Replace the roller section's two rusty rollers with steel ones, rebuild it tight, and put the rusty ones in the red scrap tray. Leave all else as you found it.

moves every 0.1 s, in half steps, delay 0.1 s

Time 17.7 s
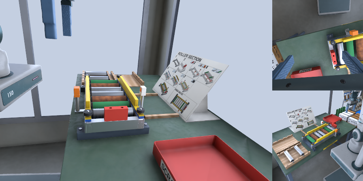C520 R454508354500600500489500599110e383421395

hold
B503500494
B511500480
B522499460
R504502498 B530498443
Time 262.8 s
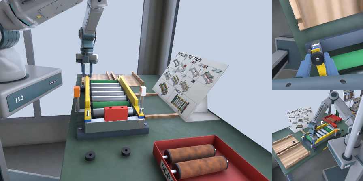C520 R434571484500600500600500508028e460464415

R496500500499596503500
R496500500499622503500
R496500500499626503500
R496500500499626503500
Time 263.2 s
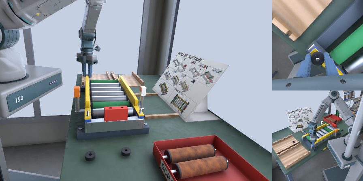C520 R434571484500600500586500449028e457460417

R496500500499626503500
R494500501499624503500e466468523
R495500503499624503500
R495500503499626503500
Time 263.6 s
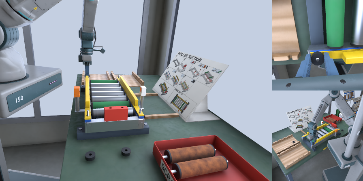C520 R434571483500600500518500402028e450452422

R496500502499626503500
R496500502499626503500
R496500502498624501500e462476527
R496502502498624501500
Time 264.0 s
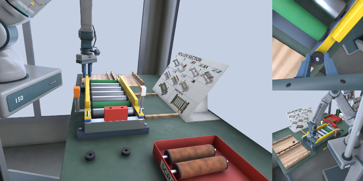C520 R434571484500600500437500422027e442446427

R496502502499626503500
R496502502499626503500
R496502502499624503500
R496502502499624503500
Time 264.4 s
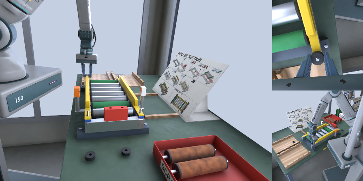C520 R434571484501600500401501486027e434442432

R496502502501626502500
R496502502501626502500
R496502502501626502500
R496502502501624502500
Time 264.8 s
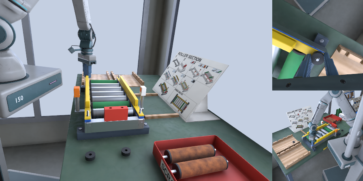C520 R434571484501600500432501573027e425438438

R496502502501624502500
R496502502501624502500e472496520
R496502502501620502500
R498502501501598502500
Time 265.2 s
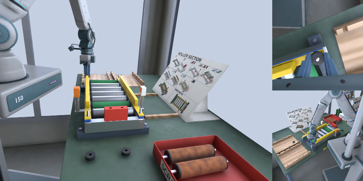C520 R434571484501600499510500599027e418437443

R498502501501572502500
R498502501501556502500
R498502501501552502500
R498502501500552500500
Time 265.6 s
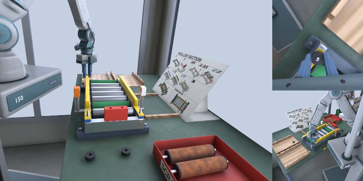C520 R434571483500600500556500583027e414437445

R498502501500552500500
R499502503500552500500
R499502503500554500500
R499502503502554499500
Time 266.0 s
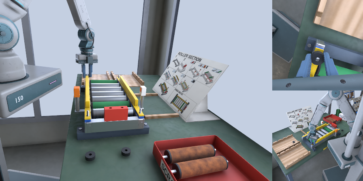C520 R434571483500600499580500560027e411436447

R499502503502552499500
R499502503502542499500
R499502503502530499500
R499502503500524500500
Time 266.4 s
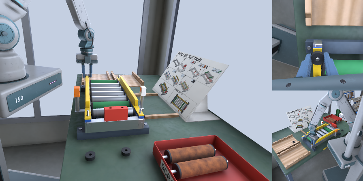C520 R434571483500600500593500536027e408436449

R500500500500496500500
hold
hold
hold
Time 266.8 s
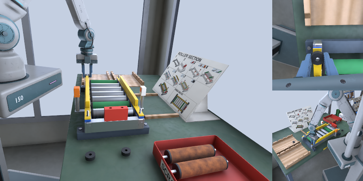C520 R433571484500600500594500534027e408436449

hold
R500500500500498500514
R500500500500498500512
hold
hold
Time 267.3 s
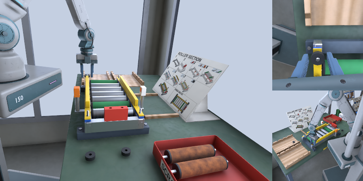C520 R433571484500600499594500535040e408437449

R500492500
R500474500
R504450503500492500507
R512428512500474500500
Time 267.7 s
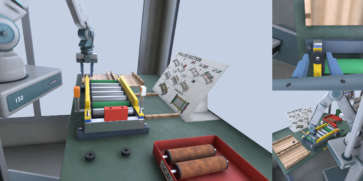C520 R433569484500600499594500535039e407435448

R525422524500450500500
R542438538500422500500
R554464549500402500500
R562486557500394500500
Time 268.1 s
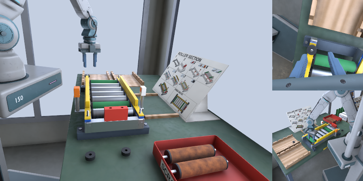C520 R437557487500600500583500556046e406431440

R563496559500394500500
R562500557500394500500
R562502557500392500500
R563504559502392499500
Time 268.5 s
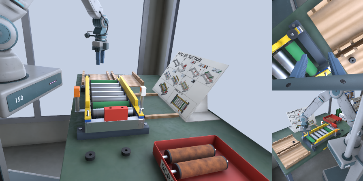C520 R451553499500600499514501599046e417437443

R561508559502392499500
R561512558502394499500
R561518555500394500500
R561524555500394500500
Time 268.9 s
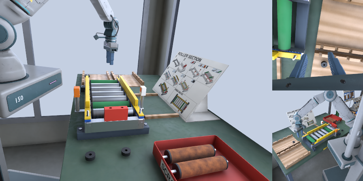C520 R463555511500600500443500582046e431447446

R559530554502392499500
R554540549502392499500
R548550546502394499500
R543562539502394499500
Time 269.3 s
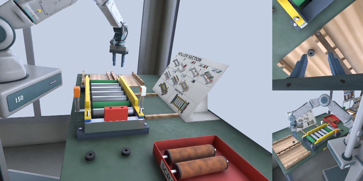C520 R475561522500600500402500521046e443463451

R535572532501400497500
R524584522501418497500
R514584515502444499500
R506566508502470499500
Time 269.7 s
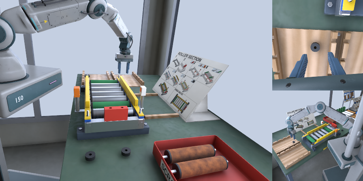C520 R483575528500600499411500455046e450481455

R501540502
hold
R499504498
hold
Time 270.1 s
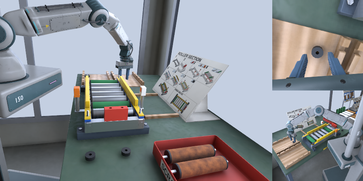C520 R484585529500600500418500443046e451488457

hold
R501514497
R505528496
R505534496
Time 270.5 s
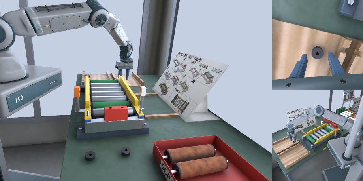C520 R484586529500600500417500444046e452488457

R502526499
hold
hold
R500500500
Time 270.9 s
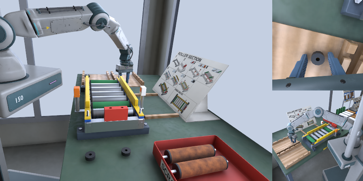C520 R484591529500600500417500444046e452492458

R500500500500500500476
hold
hold
hold
